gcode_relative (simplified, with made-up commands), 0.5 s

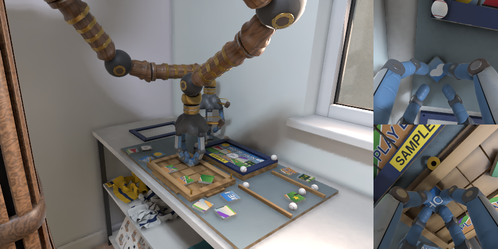R 510 47 52, 0 0 -100, -100 -1 0, 27, tips 0 -23 179, 25 0 180, 0 23 179, -24 0 179. L 760 247 62, 0 0 -100, -58 -81 0, 43, tips 0 32 179, 32 0 179, 0 -31 179, -32 0 179. Base. Camera -50 -713 488, 55 78 -31, 82 -58 0

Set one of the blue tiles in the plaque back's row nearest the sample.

T1 G91 G1 X-0.2 Y0.7 Z-1.1 A-0.1 B0.2 C0.0 S42.0
T1 M100 (thumb) 0.0 -23.3 8.8
T1 M100 (index) 30.1 0.9 12.9
T1 M100 (middle) 1.0 32.2 13.5
T1 M100 (ring) -30.1 -0.1 13.8
T2 G91 G1 X0.0 Y0.0 Z0.0 A0.0 B0.0 C0.0 S43.6
